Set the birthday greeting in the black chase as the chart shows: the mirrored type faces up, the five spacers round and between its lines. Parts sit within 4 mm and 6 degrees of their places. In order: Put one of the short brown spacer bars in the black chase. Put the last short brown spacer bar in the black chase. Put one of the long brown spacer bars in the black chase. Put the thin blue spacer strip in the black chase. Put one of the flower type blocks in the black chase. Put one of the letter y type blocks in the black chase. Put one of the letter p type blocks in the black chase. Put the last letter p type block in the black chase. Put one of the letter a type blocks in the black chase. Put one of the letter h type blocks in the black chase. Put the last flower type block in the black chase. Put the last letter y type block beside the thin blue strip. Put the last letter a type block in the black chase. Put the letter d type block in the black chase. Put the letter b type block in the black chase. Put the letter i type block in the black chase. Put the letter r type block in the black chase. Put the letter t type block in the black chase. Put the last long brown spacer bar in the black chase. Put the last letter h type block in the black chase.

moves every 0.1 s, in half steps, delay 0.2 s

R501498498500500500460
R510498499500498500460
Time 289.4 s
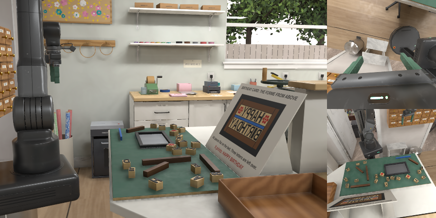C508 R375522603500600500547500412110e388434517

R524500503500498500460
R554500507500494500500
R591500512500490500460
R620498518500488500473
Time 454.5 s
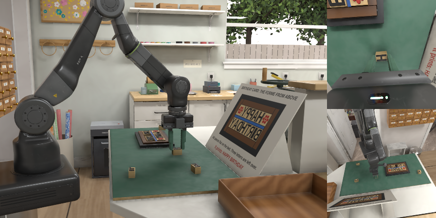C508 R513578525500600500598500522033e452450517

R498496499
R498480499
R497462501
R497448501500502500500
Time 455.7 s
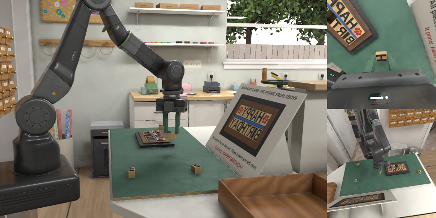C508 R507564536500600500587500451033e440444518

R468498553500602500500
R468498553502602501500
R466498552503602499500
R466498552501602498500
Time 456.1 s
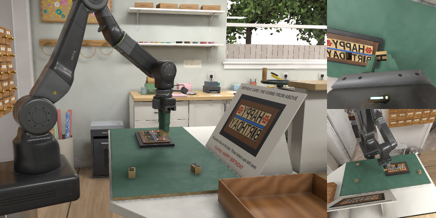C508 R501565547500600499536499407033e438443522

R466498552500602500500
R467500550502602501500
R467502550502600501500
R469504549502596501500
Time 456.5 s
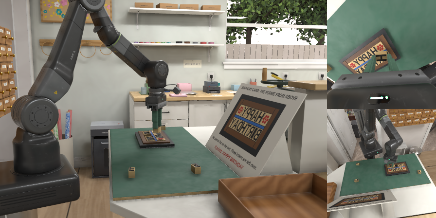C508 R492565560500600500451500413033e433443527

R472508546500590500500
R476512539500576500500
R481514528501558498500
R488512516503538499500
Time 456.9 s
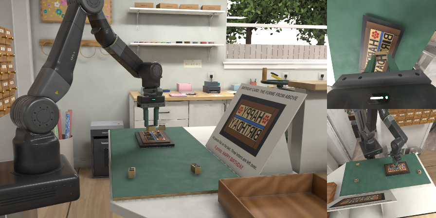C508 R487566570500600499410499457033e431444531

R493506508502520501500
R496502502500508500500
hold
R499500497
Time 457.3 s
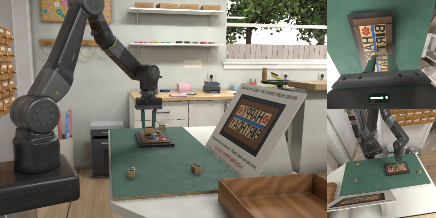C508 R485569573500600500402500481033e431445534

R499500497
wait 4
R499498497
hold
hold
hold
R493500503
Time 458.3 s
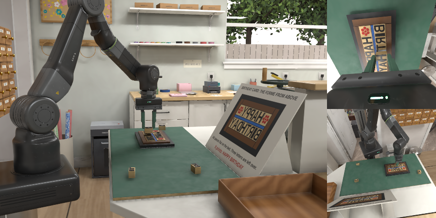C508 R485569573500600500402500481033e431446535

R490502506498502499500
R495502501487500490500
R500500496479498480500
R499504497480500479500
R497508501484500481500
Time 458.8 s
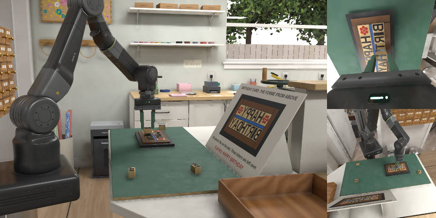C508 R484569574503600496402502482033e430446536

R496504502
R496500502499500497500
R499502497515500502500
R500506496529498506500
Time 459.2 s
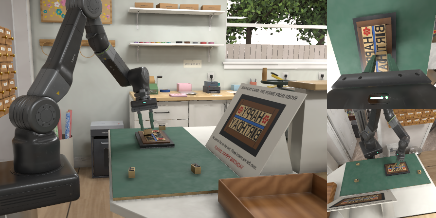C508 R484571574516597484403513480033e427447541

R501506494527498505500
R499506495518500501500
R497502498509500501500
R495500497
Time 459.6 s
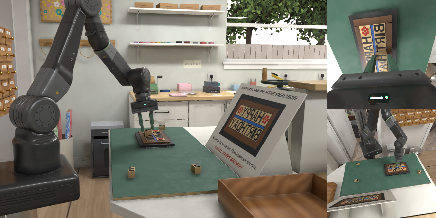C508 R484572573513599499403513481033e428445536

R497504498498500511500
R501508498497500521500
R501512498498500520500
R499516497498500511500
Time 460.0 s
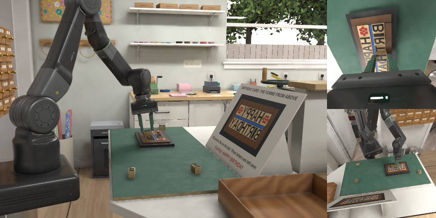C508 R484573573510599502402511482033e429445535

R498510499499498506500
R499508497499500502510
R499506497500500500506
hold
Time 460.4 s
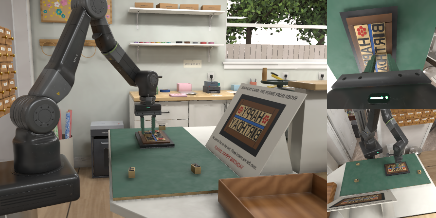C508 R484575573500600500402500481033e433448538

hold
hold
hold
hold
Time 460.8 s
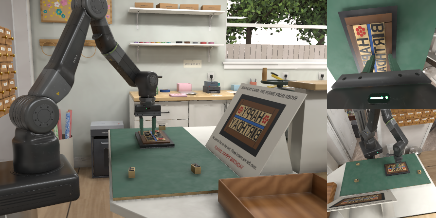C508 R484576573500600500402500481039e434448538

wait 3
R499486497
R498472499
R499452502
R500436504500500500540
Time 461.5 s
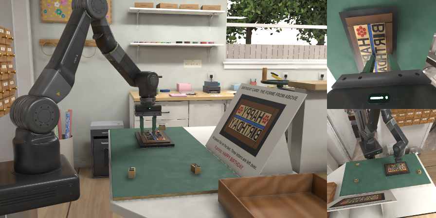C508 R484575573500600500402500481039e433448537

R502432508500500500540
R503438514500500500540
R506452517500500500536
R505466519
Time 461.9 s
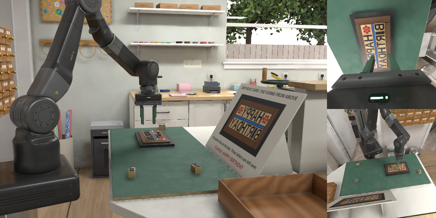C508 R485563575500600500402500481045e428444532

R507480520
R507492520
R505500519
R504502516
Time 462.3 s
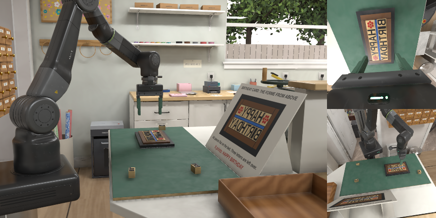C508 R486554579500600500402500481081e427443531

R503502511
R504502509
R501502505
R499502502
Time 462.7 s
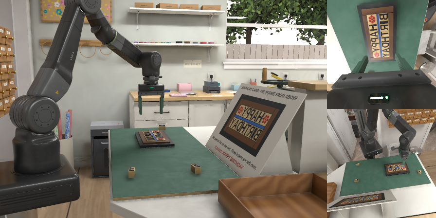C508 R487555583500600500402500481081e428444534

hold
hold
hold
hold
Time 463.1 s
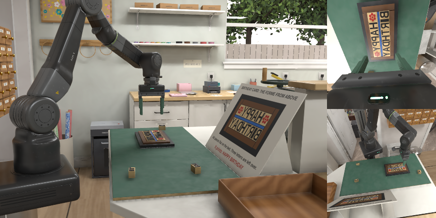C508 R488556584500600500402500481081e429445535

hold
hold
hold
hold
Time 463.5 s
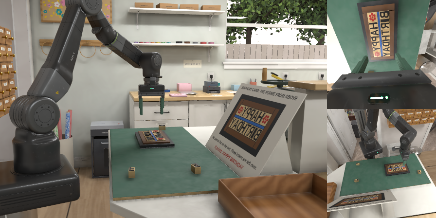C508 R488556584500600500402500481081e429445535

hold
hold
hold
hold
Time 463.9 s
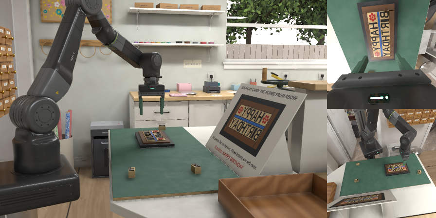C508 R488556584500600500402500481081e429445535

done
